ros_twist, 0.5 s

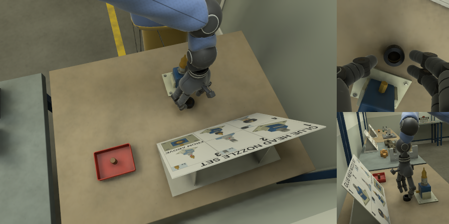R 601 23 53, 0 1 -100, 47 -88 -1, 56, tips 0 -40 177, 15 39 178, -15 38 178. Camera 941 -115 763, -38 6 -92, 10 99 2

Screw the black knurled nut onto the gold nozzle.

twist: {linear: {x: 0.001, y: -0.002, z: -0.052}, angular: {x: 0.00, y: 0.00, z: 0.00}}
gripper: {position: 0.041}
thumb: {thumb_x: 0.000, thumb_y: 0.014, thumb_z: 0.000}
index: {index_x: 0.000, index_y: -0.016, index_z: -0.001}
middle: {middle_x: 0.000, middle_y: -0.013, middle_z: 0.000}
